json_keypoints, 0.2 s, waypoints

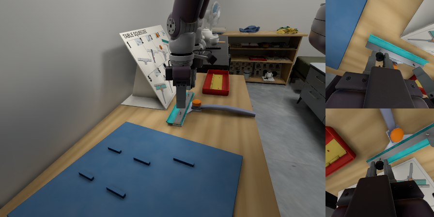R 456 -185 64, -1 0 -100, 21 98 0, 24. L 435 -36 64, 0 0 -100, 39 -92 0, 24. Base. Camera 261 425 314, 40 -78 -48, -90 -44 -4
{"right": {"points": [457.1, -185.3, 183.8, 451.6, -206.8, 63.8, 460.7, -163.9, 63.7]}, "left": {"points": [434.7, -35.8, 184.3, 443.3, -55.9, 64.3, 426.4, -15.6, 64.3]}, "base": [0.0, 0.0, 0.000]}

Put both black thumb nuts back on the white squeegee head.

{"right": {"points": [456.7, -184.8, 182.9, 452.2, -203.7, 63.0, 459.8, -166.4, 62.9]}, "left": {"points": [436.1, -34.6, 183.6, 443.7, -52.9, 63.8, 428.4, -18.3, 63.5]}, "base": [0.3, -0.7, 0.001]}
